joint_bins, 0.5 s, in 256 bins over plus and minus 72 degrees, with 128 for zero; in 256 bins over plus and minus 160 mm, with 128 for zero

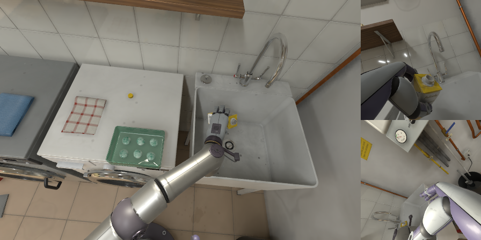R joints -58 -1 130 97 -83 35, 365 -159 1157, 98 17 -13, 11 -92 -39, 106, tips 16 -12 136, 28 115 137, 6 116 138, -18 116 134. L joints -30 77 32 78 -36 -70, 807 -119 955, 70 -18 -69, -71 -29 -64, 49, tips 19 -18 137, 25 -84 138, 5 -83 138, -14 -81 133. Camera 392 -26 1593, 46 12 -88, 37 -93 6

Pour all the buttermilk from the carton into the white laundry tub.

128 128 128 128 128 128 255 128 128 128 128 128 128 128 128 128 128 128 128 126 95 182 131 111 204 83 128 128 128 128 128 128 128 128 128 128 128 128
